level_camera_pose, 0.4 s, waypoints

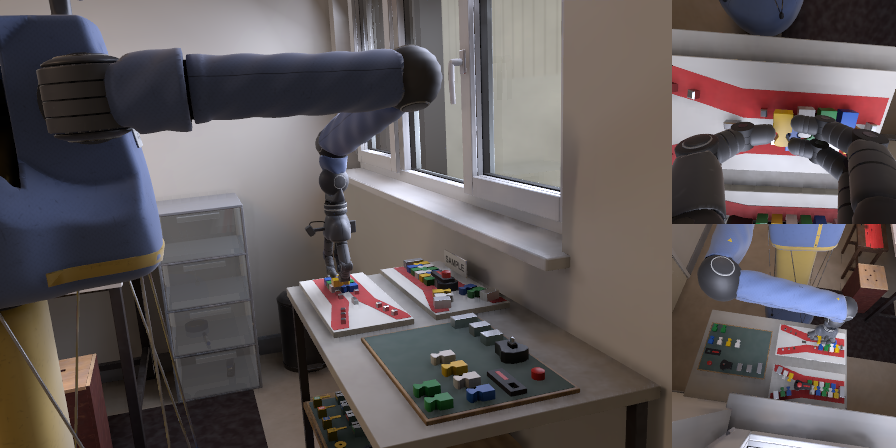R -24 474 1501, -1 100 1, -25 -1 97, 16, tips 0 -22 159, 15 17 160, -15 16 160. Camera 537, -2 21 98, 100 7 0
R494618625499600501475499597016t500500500i500500500m500500500

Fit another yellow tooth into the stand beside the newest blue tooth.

R494621625500600500476500597001t500506497i500495498m500497498
